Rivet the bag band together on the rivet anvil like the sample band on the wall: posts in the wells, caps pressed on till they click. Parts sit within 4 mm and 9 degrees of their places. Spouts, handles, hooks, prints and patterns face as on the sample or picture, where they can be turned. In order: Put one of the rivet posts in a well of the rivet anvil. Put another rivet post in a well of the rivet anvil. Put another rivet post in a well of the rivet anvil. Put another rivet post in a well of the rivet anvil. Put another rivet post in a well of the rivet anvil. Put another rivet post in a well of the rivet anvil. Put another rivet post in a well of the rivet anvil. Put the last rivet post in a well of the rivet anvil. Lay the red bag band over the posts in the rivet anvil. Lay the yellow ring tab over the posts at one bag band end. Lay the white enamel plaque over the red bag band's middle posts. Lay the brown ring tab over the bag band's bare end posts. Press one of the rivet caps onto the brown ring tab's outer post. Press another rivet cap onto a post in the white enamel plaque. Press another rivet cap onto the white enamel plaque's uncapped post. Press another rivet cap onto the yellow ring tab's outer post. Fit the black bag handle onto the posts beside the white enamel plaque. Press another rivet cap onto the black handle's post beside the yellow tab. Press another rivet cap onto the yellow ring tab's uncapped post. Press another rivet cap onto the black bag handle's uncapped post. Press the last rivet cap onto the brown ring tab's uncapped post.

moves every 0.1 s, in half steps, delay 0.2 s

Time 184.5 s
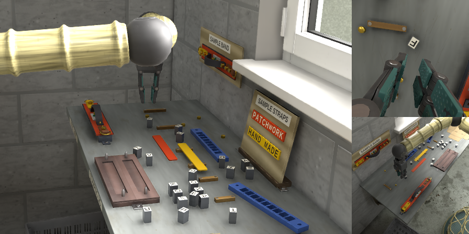C519 R487631683500600500401500488022e486563564

R595536514500512497500e498522526
R577544512500510497500e498526526
R550542509e498522518
R523530506e500520510
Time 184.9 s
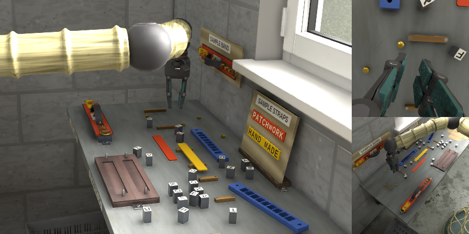C519 R509636686500600500400500497022e486567568

R507512503e500510500
hold
hold
hold
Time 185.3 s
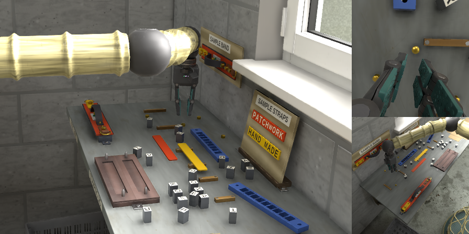C519 R514641687500600501400500498022e486570571

hold
R499508496
R500518493497500500500
R499522491
R498522494
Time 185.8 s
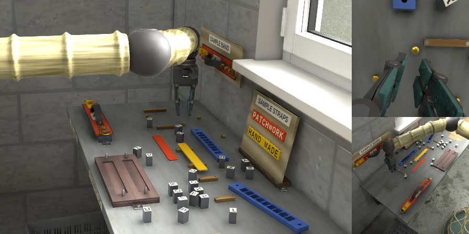C519 R513642686501600501400501498022e486571570

R499524496
R500524497
R500518500
R498510501
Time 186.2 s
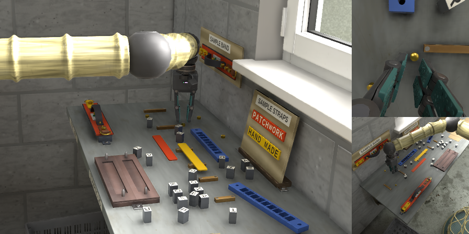C519 R513647685501600500400501498022e486572570

Re500510497
hold
hold
R500500500500500500478
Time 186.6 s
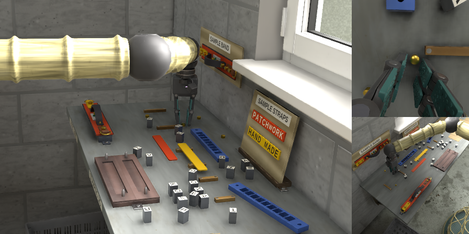C519 R513650685501600500400501498022e486574570

hold
hold
hold
hold
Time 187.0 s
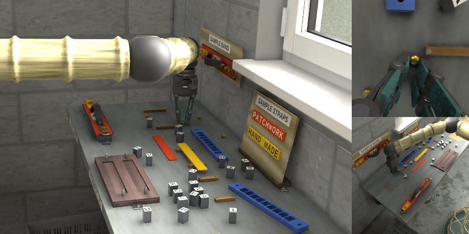C519 R513650685501600500400501498013e486574570

hold
R498482501
R494462502
R472444505500498500500e499470496
R445440509500494500500e499470496
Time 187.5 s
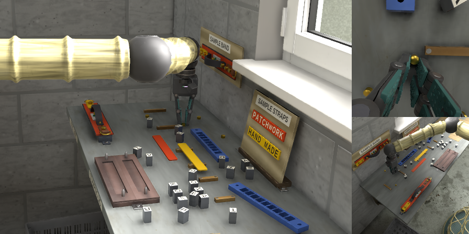C519 R513649685501600500400501498012e486574570

R421458516500490500500e498476501
R404480520500490500500e498486511
R396498522498490501500e497496517
R396498522498490501500e496496522
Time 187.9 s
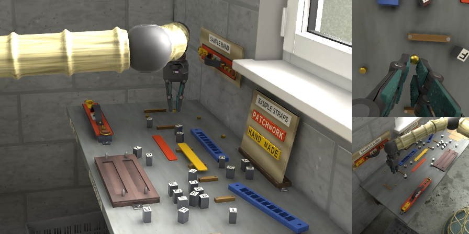C519 R500637688501600500400501493012e486567570

R396498519500490500500e496496525
R396500519501490502500e496498525
R396500522500490503500e493496532
R396500522500490503500e492498537
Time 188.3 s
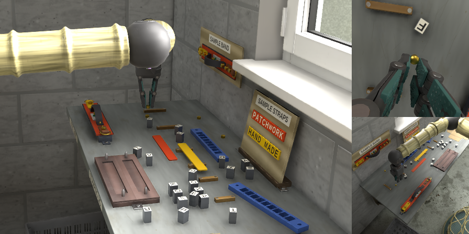C519 R480637692502600500401502487012e485566573

R397500521500490500500e490498541
R397498521500492500500e488496545
R396502519498492501500e488502545
R403500519501490502500e486498546
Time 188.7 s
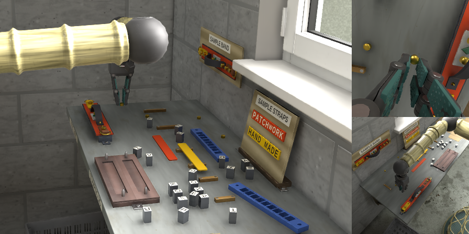C519 R458637697501600500402501479012e484565581

R427506514501492502500e490502534
R454508508e493506522
R479506505
hold
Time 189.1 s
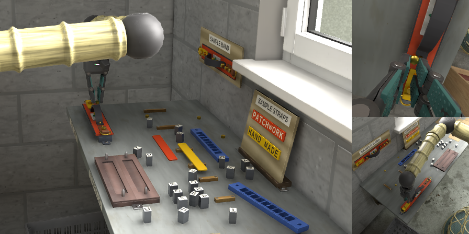C519 R438638700501600500404501473012e481565590

hold
hold
R502502496
R503506493
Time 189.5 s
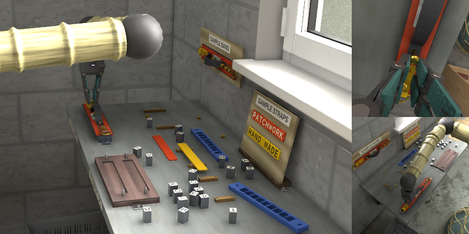C519 R435638701501600500404501473012e480565592

R503506493
R501508494
R500508497
R500508500
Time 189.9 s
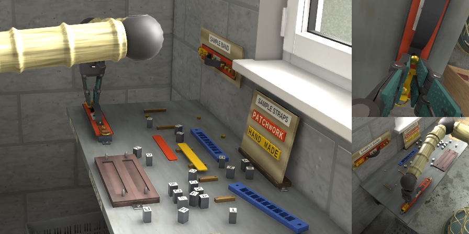C519 R436640700501600500404501473012e481565591

R500512500
R500514500
R500510500e502514499
Re502510496
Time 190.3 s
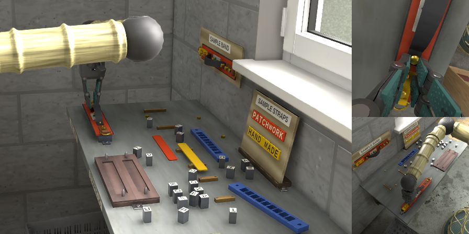C519 R436642700501600500404501473012e481566590

hold
hold
R498508501
R500514500503500500500
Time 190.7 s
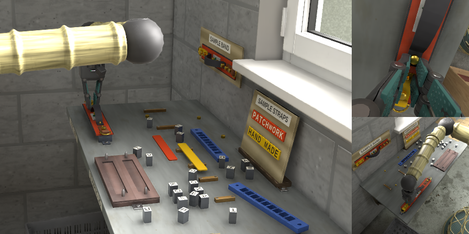C519 R436643700501600500404501473012e481568590

hold
hold
hold
R500506500
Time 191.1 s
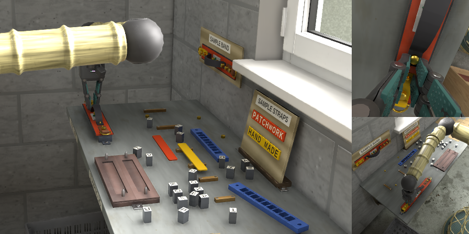C519 R436643700501600501404501473012e481568590

R500500500500498500510
R500500500498498501506
hold
hold
R500496500
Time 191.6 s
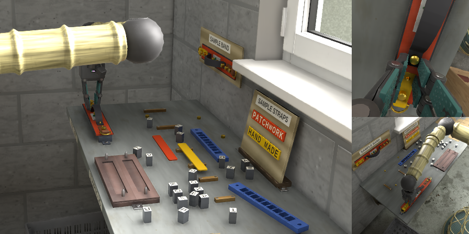C519 R436643700500600500404500472019e481567590

R500480500
R503464500502502499500e501486494
R524452500506506501500e508486473
R553452499509512503503e512488458
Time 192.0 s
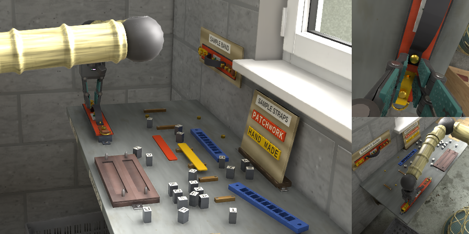C519 R436640700500600501404501472019e481566590

R582468499515516504500e516500443
R599488499518516505500e517514437
R608498498518518505500e516518435
R609498499517518503500e513520442
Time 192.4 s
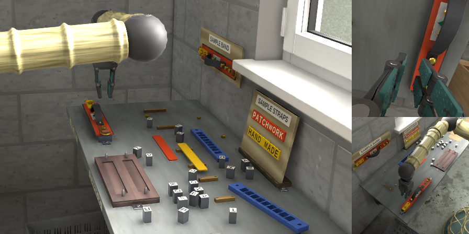C519 R449632699499600509402501481022e483564582

R608496500517518500500e511520449
R608496500519518499500e509524450
R609498499520518501500e507522451
R611498498519518499500e505518455
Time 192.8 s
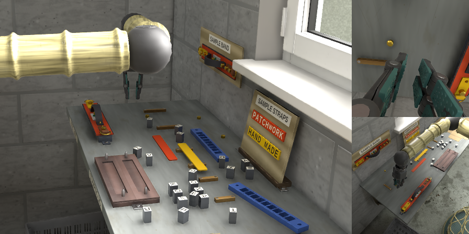C519 R473631699499598522400500494022e486568569

R609496499519518499500e504518461
R608496500519518499500e503520466
R608496500518518497500e503518473
R607504499518518497500e501522477
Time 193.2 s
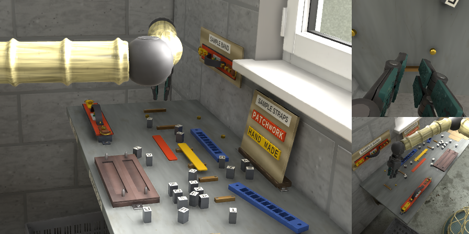C519 R497631698502594535400499508022e487573560

R600518501518518495500
R590534500517516496500e500534486
R562540501512512496500e499540491
R534536500
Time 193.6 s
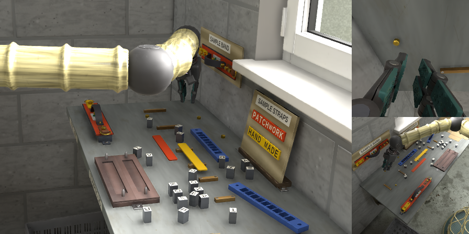C519 R520633698509588546402500521022e488577555

R513520501
hold
hold
hold
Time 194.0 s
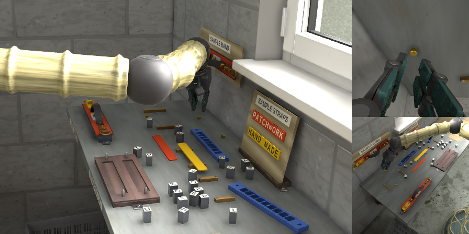C519 R527639698512586549403500524022e487583555

R501508504
R500518507
R501524509
R502522510
R503520515
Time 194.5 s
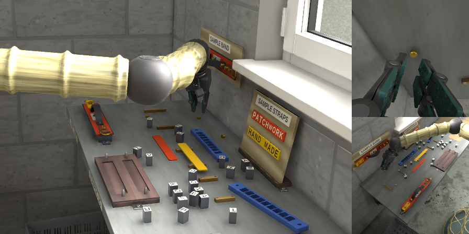C519 R527641698512586549403500524022e487584556

R503522518e497516517
R501518512e499516516
R501514504
hold
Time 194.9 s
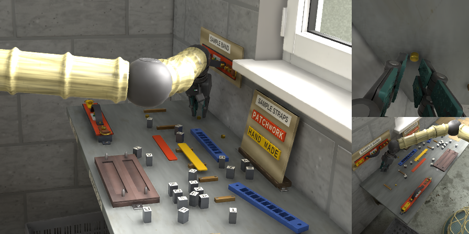C519 R528647702512587549403500524022e487587560

hold
R501502502
R501500502
R500500500500500500478
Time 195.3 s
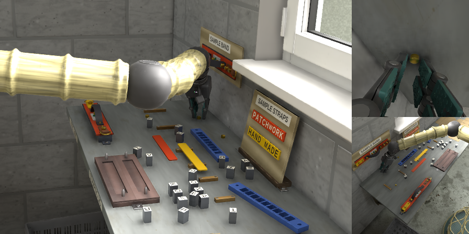C519 R528647702512586549403500524021e487587560

hold
hold
R498498501
hold
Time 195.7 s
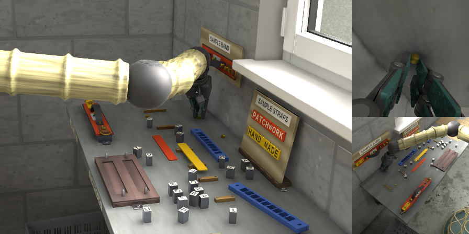C519 R528647702512587549403500524013e487587560

hold
R500500500
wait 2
R495484493
R486468488
R461456476e504478468
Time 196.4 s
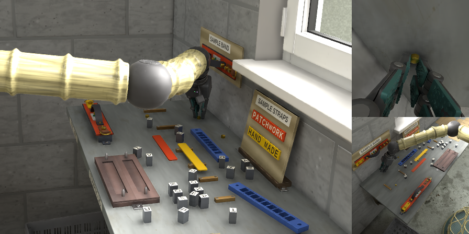C519 R528646702512586549403500524012e487586559

R434454468e504474453
R413458470e503472452
R402468478e501482463
R398484491e500490483
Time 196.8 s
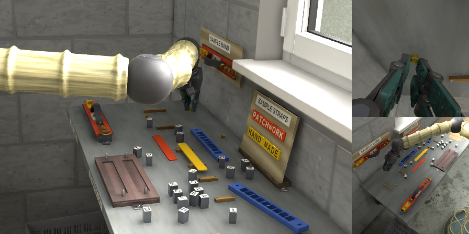C519 R515637696513586549403500525012e488581550

R396494504e500490500
R392500512e500492514
R394498516498500501500e500490522
R394500516
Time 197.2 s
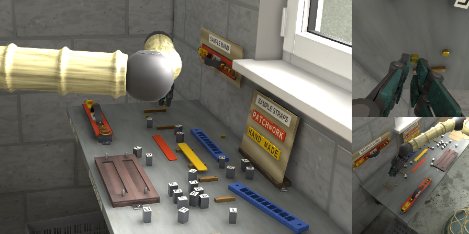C519 R493634696513586549403500525012e488578549

R397498516
R397500516
R394502516
R394500516
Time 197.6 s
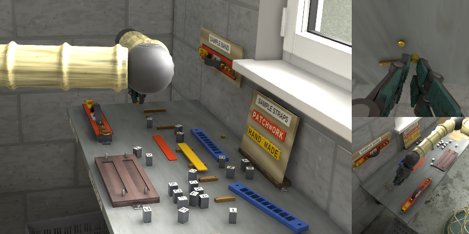C519 R473634699513586549403500525012e488576553

R395498514
R398500515e497532551
R404502516
R429508510
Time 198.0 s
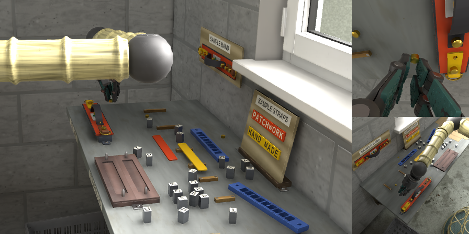C519 R450634703512586549403500525012e487572563

R453508506
R478506503
R494504502e500514503
Re500514497
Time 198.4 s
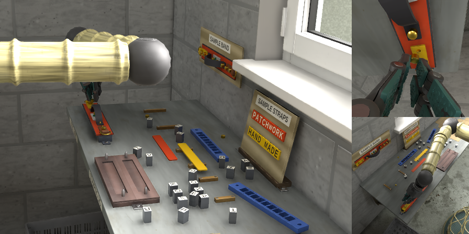C519 R436636705512586549403500525012e486577572

hold
hold
R499502498499500498500
hold
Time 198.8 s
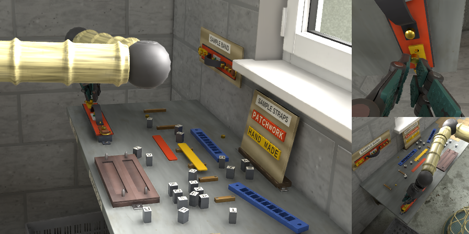C519 R436636705512586549403499524012e486578572

R498500501
R499502506501500502500
R499506506
R500508503
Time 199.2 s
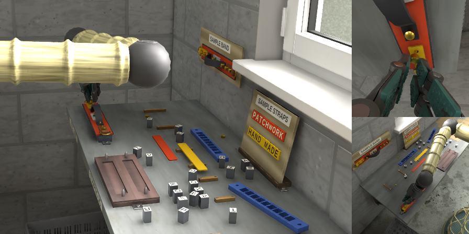C519 R436636705512586549403500524012e486578572

R500508503
R498508501
R500510500
R500514500
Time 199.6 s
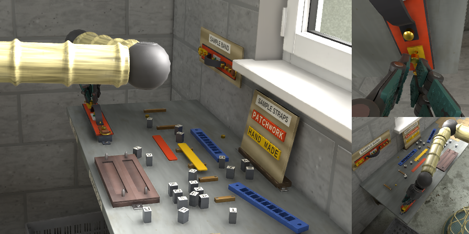C519 R436638706512586549403499524012e486579573

R500512500
hold
hold
R500508500
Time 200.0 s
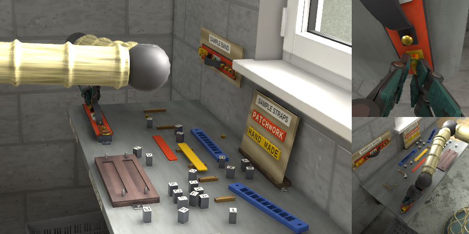C519 R436640706512586549403499524012e486580573

R501512502
R501514502
Re500514497
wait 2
R500506500
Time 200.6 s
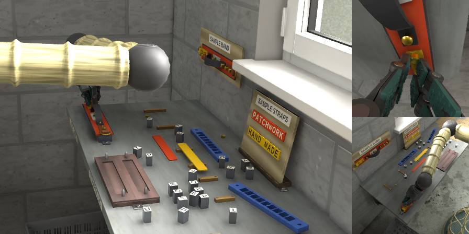C519 R436640706512586549403499524012e486581573

R500500500500500500510
R500500500500500500506
hold
hold
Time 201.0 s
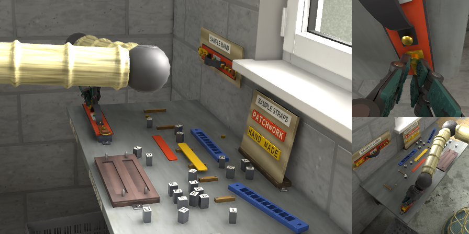C519 R436640706512586549403499524012e486581573

R500496500
R499480498
R502466499500502500500
R517470496496514501500e499482506
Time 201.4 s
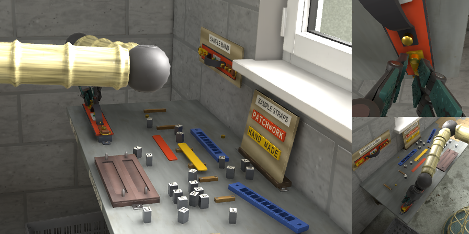C519 R436640706512586549403499524019e486581573

R533484494491528501500e503490508
R544496493492536503500e499490508
R547500494492538503503e498488511
R545502495491538504500e498496514
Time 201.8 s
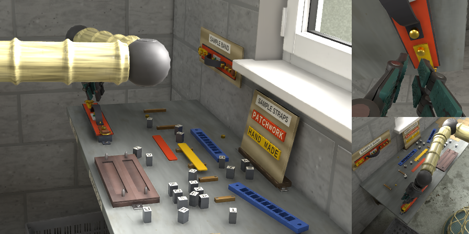C519 R439635705516588545406499534019e486577573

R547500497491538504500e498496514
R545500495492536503500e498492511
R544502493493536505500e499496508
R547502494492536506500e499502508
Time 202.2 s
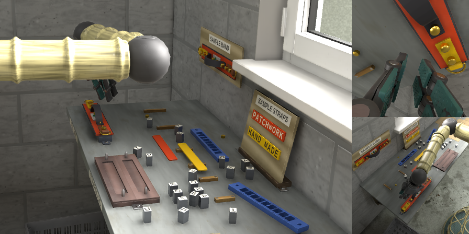C519 R450635703524591534420499559022e485575575

R547500494492538506500e498500511
R544502496495538506500e498498511
R544502496495538506500e499502506
R547500494495538506500e499504506
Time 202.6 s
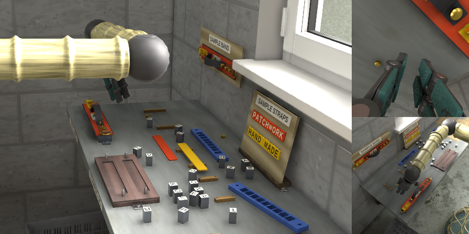C519 R460635702528594522439500579022e485575577

R545500495496536508500e497504507
R544502496496536508500e502506506
R545500495497538507500e499504508
R543508495497536507500e497512507
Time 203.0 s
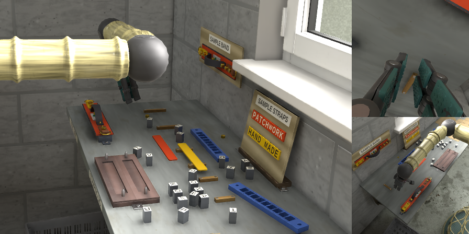C519 R469636701527596511463500593022e484576579

R545504495499536508500e499508506
R544508496499536508500e498508504
R537520496499534508500e498520501
R530516498501526504500e499512498
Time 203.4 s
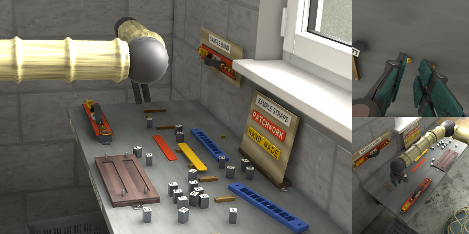C519 R481637699522598501494500600022e484579581

R518520497500516503500
R510508500
R502504499500502500500
hold
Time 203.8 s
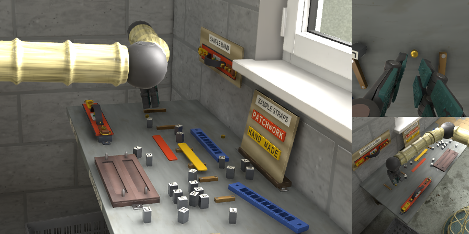C519 R486640699518598498510500599022e484581581

hold
R501508502
R503516500500500497500
R504522499
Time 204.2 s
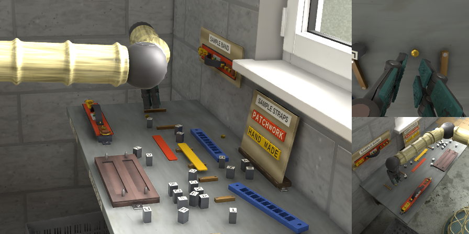C519 R487641699518598498511500599022e484581581

R504522499
R502524499e500518503
R500524500e499522498
R500516500e499514498
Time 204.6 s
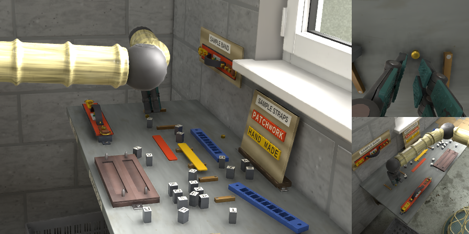C519 R488645699519598498511500599022e484583581

R500504500
R498504501
hold
hold
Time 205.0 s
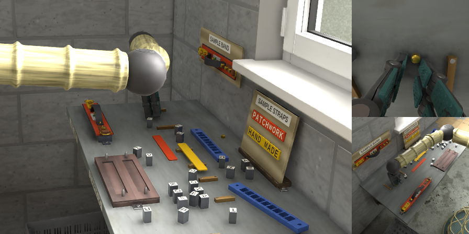C519 R487648698519598498511500599022e483585581

R497500500500500500478
hold
R500500500
hold
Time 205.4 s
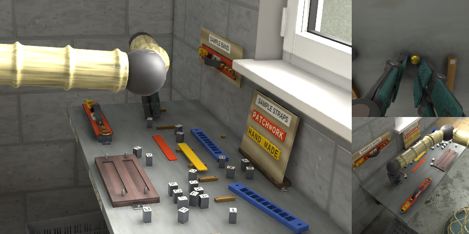C519 R487649699519598498511500599021e483585581

hold
hold
R497484500
R493466497500502500500
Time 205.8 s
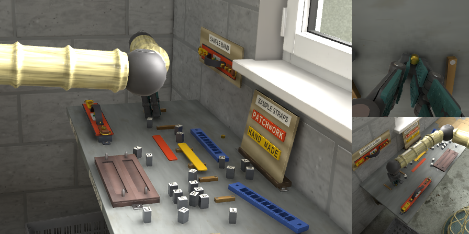C519 R487649699519598498511500599012e483585581

R482448485500512500500e504476492
R469442473498524501500e505478487
R459456455498530501500e507488471
R450476439498534501500e508494463
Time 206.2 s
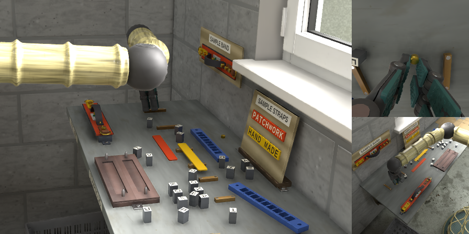C519 R485641697519598497517500598012e484582580

R446490433498534501500e509496457
R446502430498534501500e508502455
R446498430498536501500
R444498430498536501500
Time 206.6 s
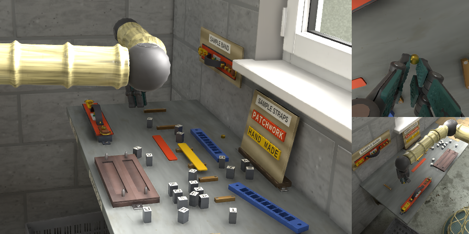C519 R473636682517598492544499590012e486580569

R444502430497534500500e506472459
R447502432498534501500e504478461
R447500432498536501500e503496462
R451502437498532501500e504484463
